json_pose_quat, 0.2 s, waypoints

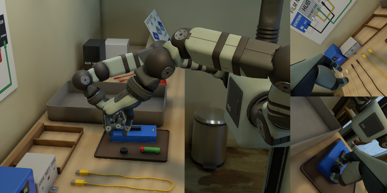R 527 -73 48, -1 0 -100, -99 11 1, 18, tips 13 25 104, 20 56 105, 6 57 105, -8 36 47. L 499 270 221, 0 0 -100, -100 0 0, 11, tips 13 -23 104, 13 -56 105, 5 -37 62, -8 -34 56. Base. Camera 470 987 630, -5 -91 -40, -100 5 1
{"right": {"position": [0.527, -0.073, 0.048], "rotation": [0.002, 0.667, -0.745, -0.002], "gripper": 0.018, "thumb": [0.013, 0.025, 0.104], "index": [0.020, 0.056, 0.105], "middle": [0.006, 0.057, 0.105], "ring": [-0.008, 0.036, 0.047]}, "left": {"position": [0.499, 0.270, 0.221], "rotation": [0.001, 0.707, -0.707, -0.001], "gripper": 0.011, "thumb": [0.013, -0.023, 0.104], "index": [0.013, -0.056, 0.105], "middle": [0.005, -0.037, 0.062], "ring": [-0.008, -0.034, 0.056]}, "base": [0.000, 0.000, 0.000]}

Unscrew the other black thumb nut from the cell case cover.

{"right": {"position": [0.525, -0.074, 0.049], "rotation": [0.002, 0.610, -0.792, -0.002], "gripper": 0.020, "index": [0.020, 0.057, 0.105]}, "left": {"index": [0.012, -0.057, 0.106]}}
